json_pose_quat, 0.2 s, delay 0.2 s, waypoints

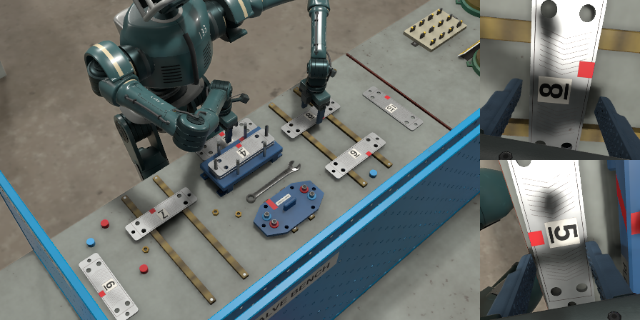R 191 64 856, 0 0 -100, 100 1 0, 52. L 316 361 857, 0 0 -100, 99 -14 0, 76. Base. Camera 1197 -698 2364, -47 39 -80, 64 77 0
{"right": {"position": [0.191, 0.064, 0.856], "rotation": [0.000, 0.703, 0.711, 0.001], "gripper": 0.052}, "left": {"position": [0.316, 0.361, 0.857], "rotation": [0.001, -0.756, -0.655, 0.001], "gripper": 0.076}, "base": [0.000, 0.000, 0.000]}

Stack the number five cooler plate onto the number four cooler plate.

{"right": {"position": [0.192, 0.064, 0.856], "rotation": [0.000, 0.706, 0.708, -0.003], "gripper": 0.076}, "left": {"position": [0.316, 0.361, 0.856], "rotation": [0.001, -0.715, -0.700, 0.001]}}
